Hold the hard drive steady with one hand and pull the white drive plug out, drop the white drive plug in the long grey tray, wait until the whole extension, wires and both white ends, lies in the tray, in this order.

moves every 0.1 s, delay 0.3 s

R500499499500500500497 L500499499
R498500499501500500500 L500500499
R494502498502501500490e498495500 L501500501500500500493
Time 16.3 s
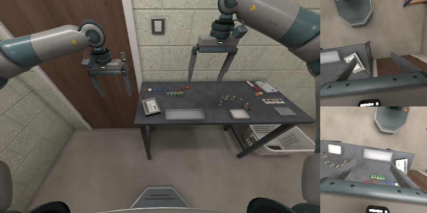C547 R552571357500600500400500498128e623531319 L445592354500600500400500498128e372539312

R486507498505503501500e497490499 L503502503500499500500
R478511498507505501486e494486500 L504504506500498500492
R469515499511506501500e490490504 L506507510500497500500
R461519499513507502486e484496510 L507510513500497500489
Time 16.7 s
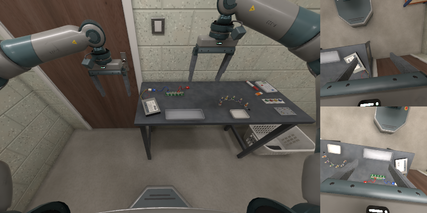C547 R551572357500600502400500499115e623531319 L445592355500600500400500498121e373539312

R455522498515508502500 L509513517501496500500
R453523498516509503485 L512515520501495500487
R453523498516509503500 L513516523501494500500
R453523498516509503486 L514517525500494500487
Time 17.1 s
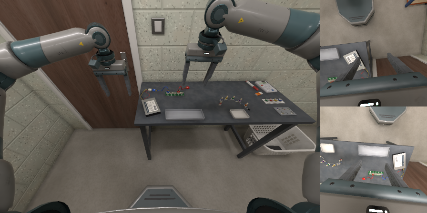C547 R537579357499598517400498508087e618527321 L448596360500600500400500494102e376541316

R453523498516509502500 L515518525500494500500
R453523498516509502485 L515518526501493500487
R453522497516509503500 L514518526501493500500
R454522497516509503486e442508520 L514518525501493500487
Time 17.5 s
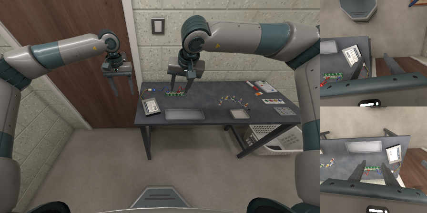C547 R522587357500594534402493518058e609528326 L452602368500600499401500488076e381543319

R454521497516509503500 L515518525501494500500
R454521497516509502485 L515518526501494500488
R454521497516509502500e428505511 L515519526501494500500
R454521497516510502486e421496504 L515519526501494500494
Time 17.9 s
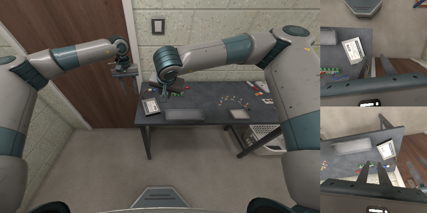C547 R506595356503585552405486527029e590530334 L457609377500600499402500479050e389547325

R455521498516509502500e420493498 L515519525501494500500
R455521499516509502500e418492492 L514520523501495500500
R458524507513507502500e432503492 L512522521
R461527518 L511524519
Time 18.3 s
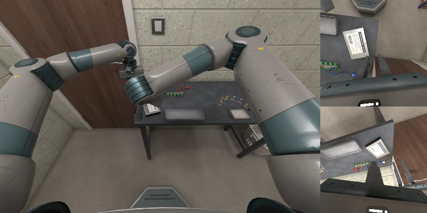C547 R489603355508574567409478535000e564531338 L462616387500600499404500472032e398550329

R471528532 L509524515
R482527543 L507523511
R492522547e509528507 L505520507
R498518544 L502517503
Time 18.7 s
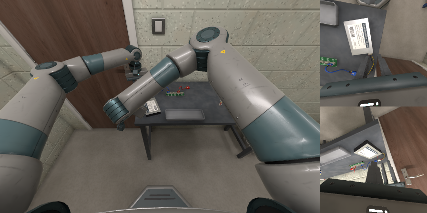C547 R474612359513564576412472539000e538531336 L467624395500600499405500468032e407555333

R501512534 L501511500
R502507524 L501507499
R502503513
R502501506
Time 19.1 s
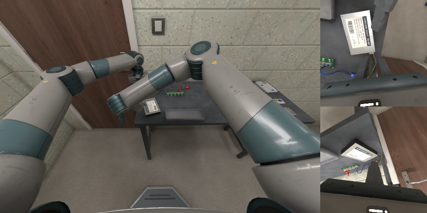C547 R470621375513564576412472539000e536540337 L467632397500600500405500468032e411559334

hold
hold
hold
hold
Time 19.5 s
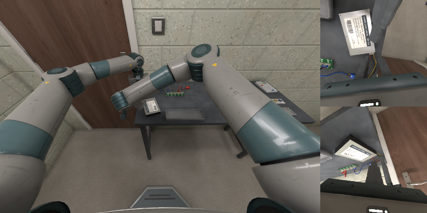C547 R470622380512564576412472538000e538542337 L468633397500600500405500468032e411560334

hold
hold
R502498498 L501498498
hold
L501498498
R501498498
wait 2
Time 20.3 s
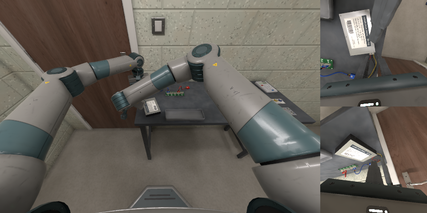C547 R470622380512564576412472538000e538542337 L468633397500600500405500469032e411560334

R502502502 L503501500
R503506506 L504503500
R505512512 L506509501
R506516517 L506513502
R506518519 L505516501
R506519517 L502514500
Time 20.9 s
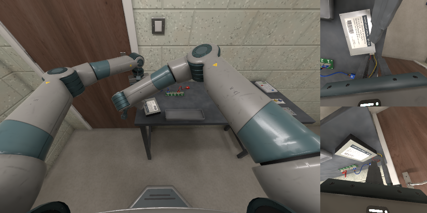C547 R471623381512564576412472538000e539543338 L468634397500600500405500468032e411560334

R504517511 L501512498
R502515505 L501510497
R501512501 L501508496
R501508499 L501506497
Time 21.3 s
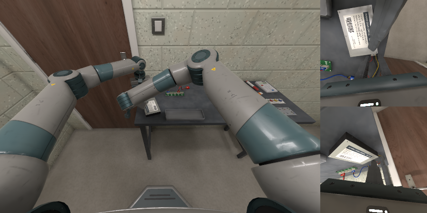C547 R472629387513564576412472539000e539547338 L470639398500600500405500468032e413563334

R501505499
R501504499 L501501499500500500468
R501506499 L501499499
R501507499
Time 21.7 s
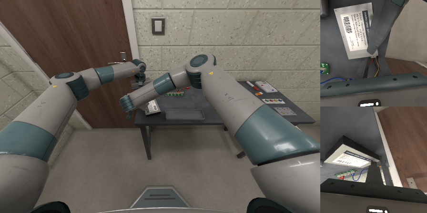C547 R473634389512564576412472538000e539551338 L470642397500600500405500469032e413565334

R501508499
hold
hold
hold
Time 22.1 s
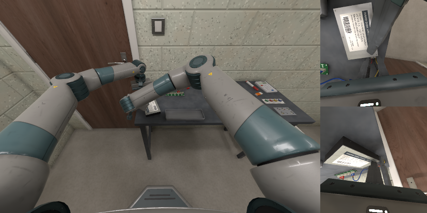C547 R473635389512563576412471538000e539551339 L470643398500600500405500469022e413566335

hold
R501511499 L501499500501500500500
R501514498 L500499502
L500499503501500501500
R501515497
L500499504
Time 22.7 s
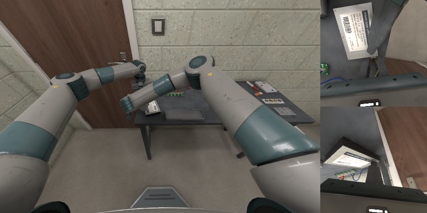C547 R473635390513563577412471538000e538552339 L470643398500600501405500469022e413566335

L500499504501500500500
hold
hold
L499499504502500500500
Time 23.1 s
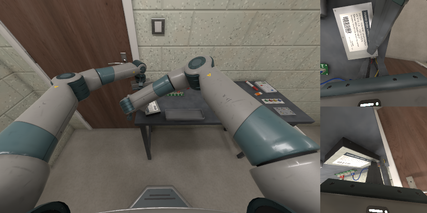C547 R472635390513562578412471538000e538552339 L470643399499600500405500469022e414566336

hold
L495499504502498501500
R502515497 L492499503501496502500
L491499503501495502500
L492499503501497502500
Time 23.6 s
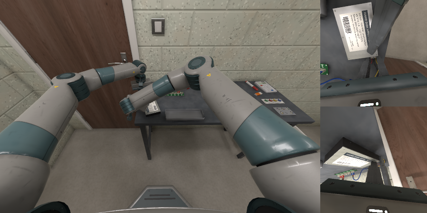C547 R472635390513561578412471537000e538552340 L469643399499600500405500469022e414566336

L500499506502503500500
L508499508502508499500
L510499509502508498500
L507499508502504499500
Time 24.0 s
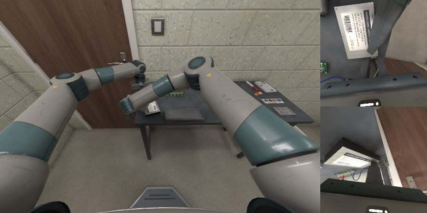C547 R472635390512561578412470537000e538552339 L469643398499600501406500466022e413566335

L496499503502497501500
R499515494 L487499500502491502500
L486499499501491502500
R500515495 L488499500500495502500
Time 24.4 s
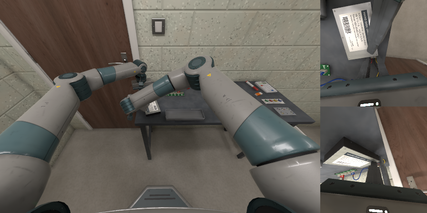C547 R473635391513561578412471538000e538552340 L471643400500600500404500472022e416566336

L500499504501503500500
R504515497 L509499508501509499500
L511499508502509499500
R503515496 L508499507502504499500
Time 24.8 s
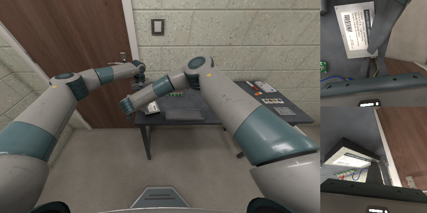C547 R472635390512561578412470537000e538552339 L469643399500600501406500465022e413566335

L496499503502496501500
R500515494 L487499500501491502500
L486499499501491502500
L489499500500495502500
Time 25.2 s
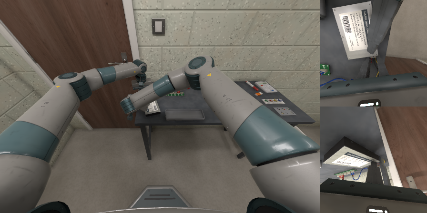C547 R473635391513561578412471537000e538552339 L471643400500600501404500473022e416566336

R502515495 L499499503501503500500
L508499507501509499500
L509499507501509499500
L507499507502504499500
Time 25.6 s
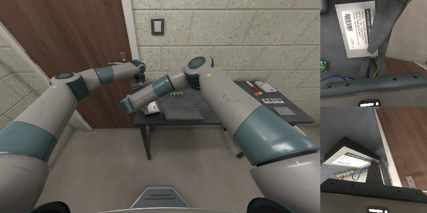C547 R472635390512561578412470537000e538552339 L469643399500600501406500465022e413566335

R501515495 L497499503502496501500
L488499500501491502500
R502515495 L488499500501491502500
R502515495
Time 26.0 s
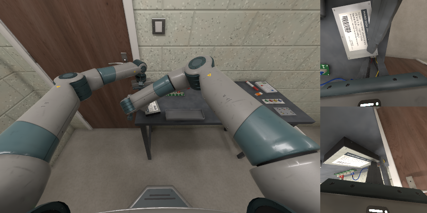C547 R473635391513561578412471537000e539552340 L470643400500600500404500473022e416566336

L499499504501503500500
R503515495 L508499507501509499500
R502515495 L509499507501509499500
R502515495 L507499507
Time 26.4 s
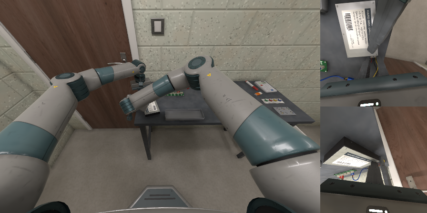C547 R472635390512561578412470537000e538552339 L469643399500600501406500465022e413566335

L497499503502496501500
R501515495 L488499501502491502500
R502515495 L488499500501491502500
R502515495
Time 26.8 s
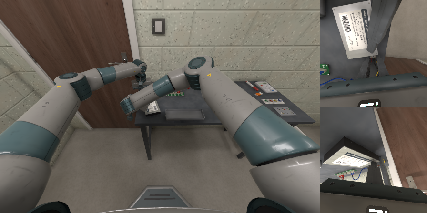C547 R473635391513561578412471537000e538552340 L470643400500600500404500473022e416566336

L499499504501503500500
R503515495 L508499507502509499500
R502515495 L509499507502509499500
R502515495 L507499507502504499500
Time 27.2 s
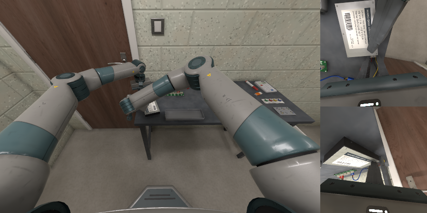C547 R472635390512561578412470537000e538552339 L468643400500600501406500465022e413566335

L497499503501496500500
R501515495 L488499501501491502500
R502515495 L488499500501491502500
R502515495 L489499501501495502500
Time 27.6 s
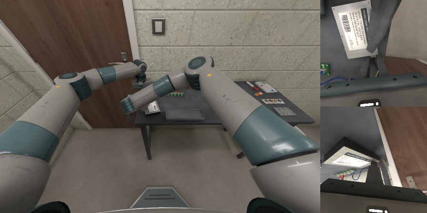C547 R473635391513561578412471537000e538552340 L470643401500600501404500473022e416566336

L499499504501503501500
R503515495 L508499507501509499500
R502515495 L509499508
R502515495 L507499507
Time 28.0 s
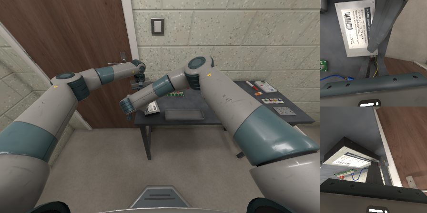C547 R472635390512561578412470537000e538552339 L468643400500600501406500465022e413566335

L497499504502496500500
R501515494 L488499501502491502500
R502515495 L487499500501491502500
R502515495 L488499501501495502500
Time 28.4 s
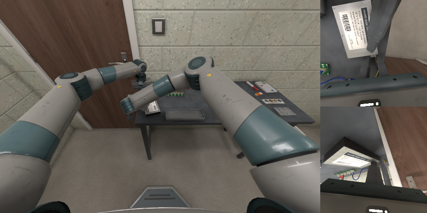C547 R473635391513561578412471537000e538552340 L470643401500600500404500472022e417566336

R503515495 L495499502501501501500
L499499504501504501500
R502515495 L499499504501504501500
R502515495 L499499504
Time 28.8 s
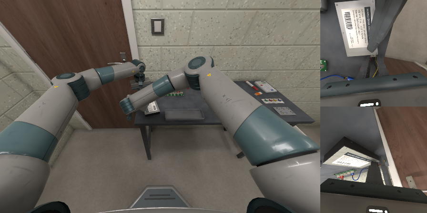C547 R472635390512561578412470537000e538552339 L468643400500600501406500465022e413566335

R502515495 L499499504
hold
hold
R502516495
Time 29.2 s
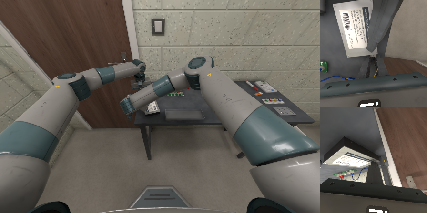C547 R472635390512561578412470537000e538552339 L469643401500600501405500469022e414566336

L498499504
R502517494 L495499503502498501500
L491499502501496502500
L490499502501495502500
hold
R503517495 L499500505501503501500
L508500508502508499500
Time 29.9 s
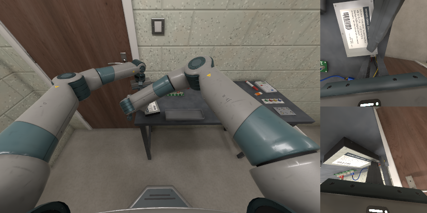C547 R472635390512561579412470537000e538552339 L468643401500600501406500467022e414566335

L509500509502508499500
L506499508
R501517494 L496499504502496501500
R502517494 L489499502502491502500
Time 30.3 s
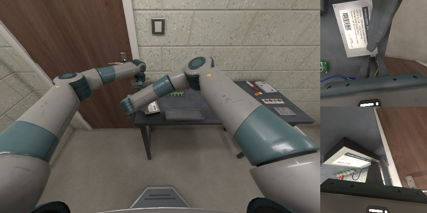C547 R473635391512560579412470537000e538552340 L469643401500600501404500471022e415566336

L487499501501491502500
R502517494
L499500505501503500500
R504517495 L508500508502509499500
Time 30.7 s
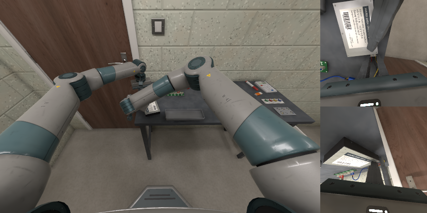C547 R472635390512561579412470537000e538552339 L469643401499600501406500467022e415566336

R503517495 L509499508502509499500
R503517495 L507499507503504499500
L496499504502496501500
R501517494 L488499501501490502500
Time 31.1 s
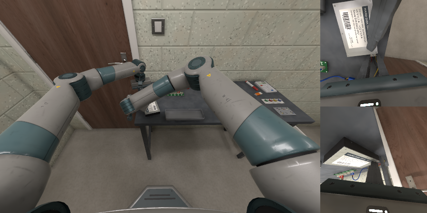C547 R472635391512560579412470537000e538552340 L469643402500600500404500471022e416566336

R502517494 L487499501501491502500
hold
L500499505501504500500
R504517495 L508499508502509499500
